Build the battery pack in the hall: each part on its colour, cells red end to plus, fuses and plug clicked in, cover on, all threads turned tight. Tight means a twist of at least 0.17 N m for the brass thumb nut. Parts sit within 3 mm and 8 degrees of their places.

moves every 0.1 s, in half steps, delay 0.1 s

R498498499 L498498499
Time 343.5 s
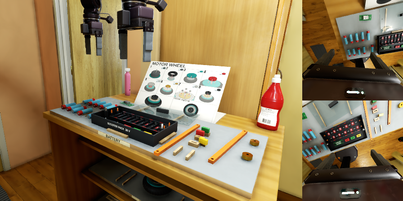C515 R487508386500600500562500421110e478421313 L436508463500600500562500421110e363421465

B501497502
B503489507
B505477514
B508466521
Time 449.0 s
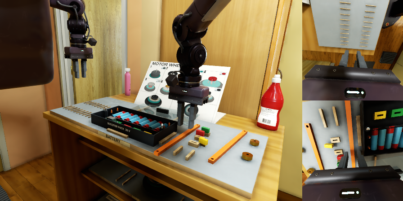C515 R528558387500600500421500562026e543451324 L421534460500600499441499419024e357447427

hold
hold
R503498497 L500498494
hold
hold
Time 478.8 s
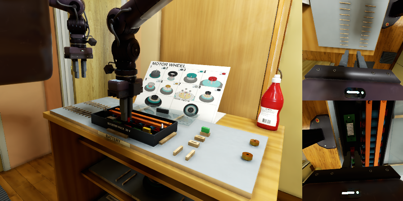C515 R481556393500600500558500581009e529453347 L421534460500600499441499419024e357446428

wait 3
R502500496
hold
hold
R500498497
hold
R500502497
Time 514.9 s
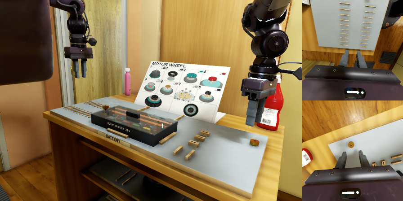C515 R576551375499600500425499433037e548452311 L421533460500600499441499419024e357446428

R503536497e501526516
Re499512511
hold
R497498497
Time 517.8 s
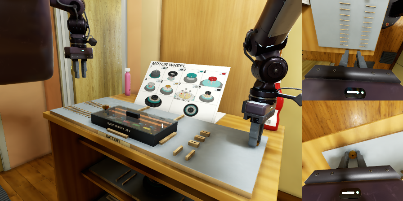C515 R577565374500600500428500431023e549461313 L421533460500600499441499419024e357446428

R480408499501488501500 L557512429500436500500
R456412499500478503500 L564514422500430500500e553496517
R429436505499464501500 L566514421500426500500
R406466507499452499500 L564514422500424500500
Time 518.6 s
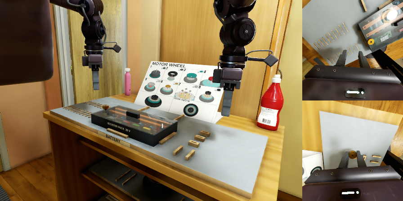C515 R551543377500600500468500405023e548448306 L448540429500600500538500408036e378447433

R392498506500446503500 L544530447500448500500e565514503
R392498509501446501500 L524540470499470499500
R389498512500444500500 L508528488499486499500
R393502511500448500500e479486554
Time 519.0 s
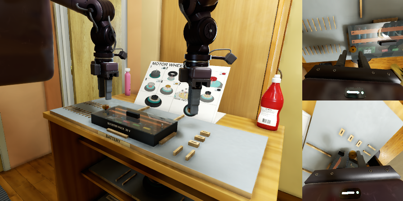C515 R527543379500600500510500400023e546446312 L459546417500600500571500429036e392449434

R419518506500462500500
R452532501500476500500
R480530499501488501500
R496520498
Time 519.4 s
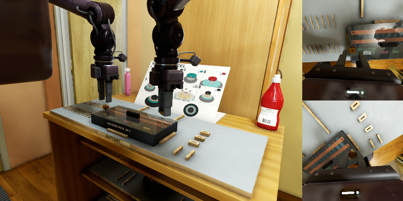C515 R510547380500600500540500408023e543445322 L458547417500600499572500431036e393449434

R501512499
R499510499
hold
hold
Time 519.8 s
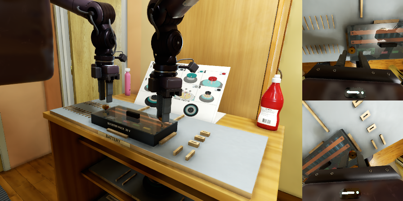C515 R509551380499600500541500409023e543447323 L459547417500600499572500431036e393449434

R499498499
hold
R500500497 L499502499
R500504497 L497516500
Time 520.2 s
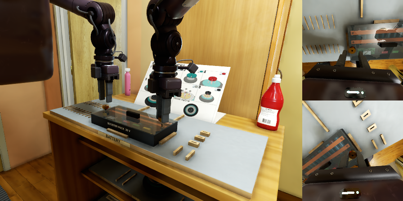C515 R509551381500600500541500409023e543447323 L459547417500600499572500431036e393449434

R499508499499500499500 L497528500
R499510499 L497530500
R499512499 L499526499501500499500
R499512499 L499514499
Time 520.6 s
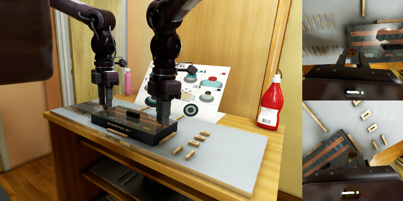C515 R509553381500600500541500409023e543448324 L458553417500600499572500431036e393452435

R500510497
R499504499
hold
L499500499
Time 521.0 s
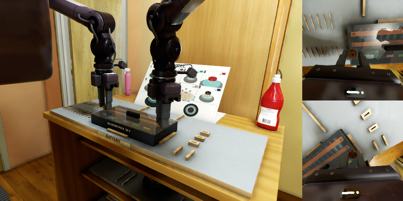C515 R509554380500600499541499409023e543449325 L458554417500600500572500430036e394453435

L499500499500500500465
hold
hold
hold
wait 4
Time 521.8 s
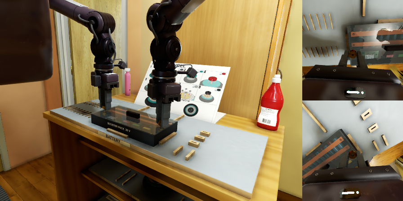C515 R509554380500600499541499409023e542449325 L458555417500600500572500430024e394453435

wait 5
L497498500
hold
hold
R499504499500548500500 L497500500501546501500e510488496
R500504497500594500500 L497500500501594501500
R500504497500610500500 L497500500500610500500e510478493
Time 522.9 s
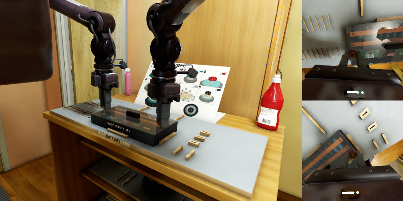C515 R509554380500600499527499404023e543450325 L458555417500600500562500421024e394452435

R499504499500612500500 L497500500501610501500
R499504499500612500500 L497500500501610501500e516476491
R499504499500612500500e504520499 L497500500500610500500
R499504499501612499500 L497500500500612500500
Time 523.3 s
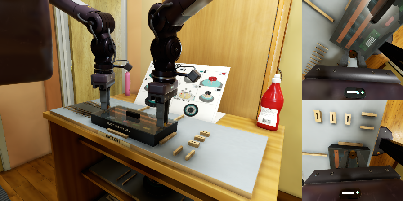C515 R509554380500600499447499415023e545455324 L458555417500600500482500402024e396447433

R499504499500612500500 L499500499503612500500
R499504499500612500500e501506501 L499500499503610500500e504498499
R499504499500614500500e497500506 L499502499500610500500
R499504499500612500500 L497502500500612500500e501504501
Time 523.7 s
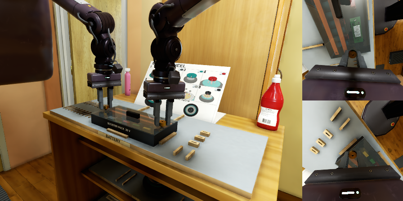C515 R509555380500600500401499483023e545458323 L458555417500600500415500448024e398444432

R499504499500612500500e498500504 L497502500501612499500
R500504497499612499500 L497502500500610500500e501506501
R499504499500612500500e498510504 L497502500500610500500
R500504497500614500500e498498504 L497502500500612500500e501504501
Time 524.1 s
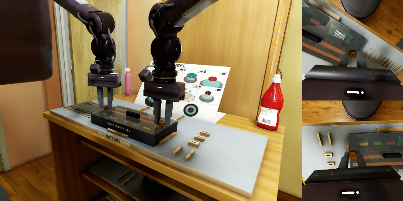C515 R509555380500600500422500562023e545458323 L458555417500600500404500529024e398444432

R500504497500612500500 L496502498500612500500
R500504497499612499500e500512503 L496502498500610500500e498508504
R500504497499614499500e497502508 L496502498500610500500
R499504499500612500500e497498506 L496502498500610500500e501504501
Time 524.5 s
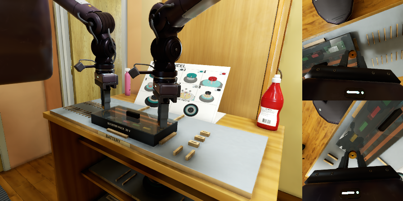C515 R509555380500600500495500600023e546458323 L459555417500600500459500591024e398444432

R500504497500612500500 L497502500500612500500e497506503
R500504497500612500500e495502507 L497502500500612500500
R500504497500612500500e497498506 L497502500500610500500e501504501
R499504499500614500500 L497502500500610500500
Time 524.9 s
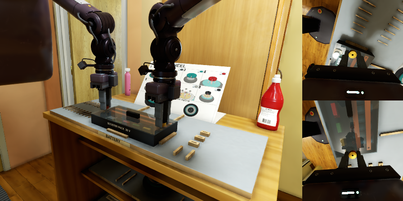C515 R509555380500600500571500570023e545458323 L459555417500600500541500591024e399443431

R499506499499614501500e498500504 L497502500500610500500e500508503
R499506499500612500500 L497502500500612500500
R499506499500604500500e500514503 L497502500500604500500
R500504497500566500500 L497502500500564500500
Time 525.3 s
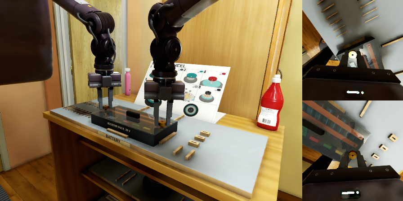C515 R509555380500600500600500493023e545458323 L458555417500600500595500530024e398443431

R500504497500524500500 L497502500500522500500
hold
hold
R499506499500500500510 L497502500500500500510
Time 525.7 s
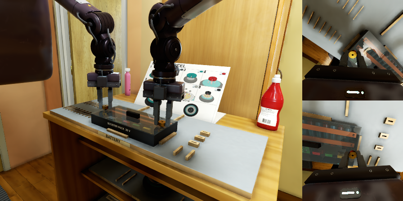C515 R509555380500600500593500464023e546459323 L458555417500600500600500502024e399441430

R499506499500500500508 L497502500500500500508
hold
hold
hold
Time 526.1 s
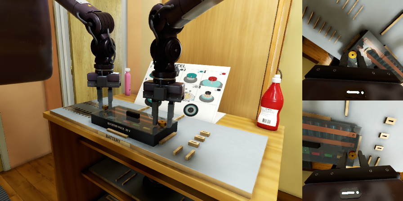C515 R509555380500600500593500464031e546460323 L458555417500600500600500501025e399441430

hold
R497496497500476500500 L499498499500474500500
R499496496500430500500 L497498497500428500500
R499498499500400500500e494480508 L499498499501398499500
